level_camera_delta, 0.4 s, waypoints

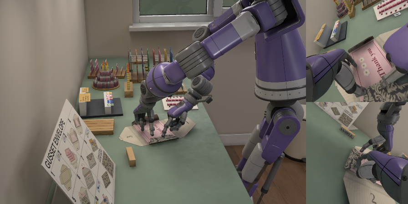R 94 720 1442, -5 100 -7, -95 -7 -30, 0, tips 33 78 94, 30 111 121, 5 40 64, -10 38 59. L -30 701 1428, 8 99 -15, 48 -17 -86, 46, tips 15 -5 124, 15 -88 126, 6 -44 74, -10 -40 66. Base. Camera 730, 0 37 93, 100 1 0

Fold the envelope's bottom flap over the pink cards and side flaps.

R501503499501499498500t500500501i501497502m500500500r500500500 L502506497498500499503t500500500i500495500m500500500r500500500 B500500500
